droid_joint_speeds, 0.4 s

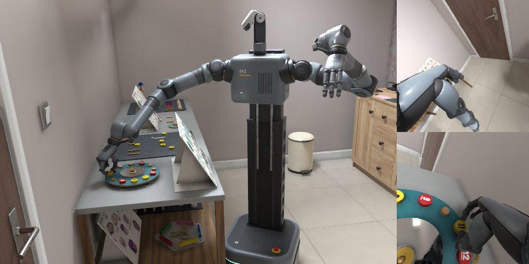R joints 35 69 -58 59 73 -27 23, 612 -606 45, 0 -1 -100, 96 -29 1, 13, tips 17 25 108, 26 65 110, 6 45 64, -14 43 56. L joints 13 75 24 127 77 -99 33, 477 375 451, 0 0 -100, -100 0 0, 96, tips 17 13 122, 29 -106 123, 6 -107 125, -18 -107 121. Torso joints 720. Base. Camera 1896 460 736, -87 -39 -30, -39 92 -5

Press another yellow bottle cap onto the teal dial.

[0.00, -0.09, -0.01, -0.11, 0.02, 0.04, -0.06, 1.00, 0.000, 0.000, 0.000, 0.000, 0.000, 0.000, 0.000, 0.000, 0.000, 0.000, 0.000, 0.000, 0.00, 0.00, 0.00, 0.00, 0.00, 0.00, 0.00, 0.00, 0.000, 0.000, 0.000, 0.000, 0.000, 0.000, 0.000, 0.000, 0.000, 0.000, 0.000, 0.000, 0.000, 0.000, 0.000, 0.000]
